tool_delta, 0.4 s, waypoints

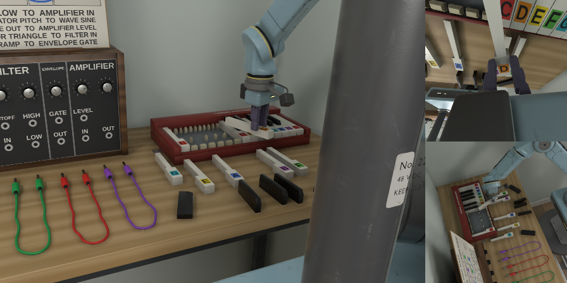R 115 323 922, 0 100 0, 68 0 74, 22. Camera 415, 1 37 93, 100 -4 0

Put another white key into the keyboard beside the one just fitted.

R581430501500501534478
